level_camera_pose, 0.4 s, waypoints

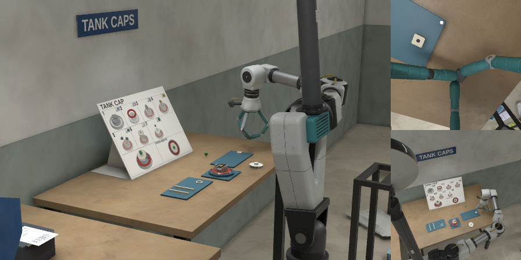R 223 695 2458, -2 99 11, 48 -8 87, 9, tips 0 -4 166, 14 6 168, -13 6 168. Base. Camera 731, 0 25 97, 100 0 0
R556674864498599511548492587009t500500500i500500500m500500500 B500500500

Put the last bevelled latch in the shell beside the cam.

R550671852492596526586494550000i495499498m505499498
